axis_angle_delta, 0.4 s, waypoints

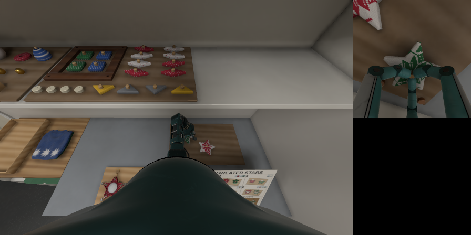R 504 -71 37, 1 1 -100, 0 100 1, 7, tips 0 -12 135, 10 6 135, -10 6 136. Base. Camera 102 0 877, 56 0 -83, 1 -100 0

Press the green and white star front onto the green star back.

position: 0.0 0.0 0.5; gripper: 0.0; thumb: 0.0 0.7 -0.5; index: -1.1 -0.7 -0.9; middle: 1.1 -0.7 -0.9
base: 0.0 0.0 0.0
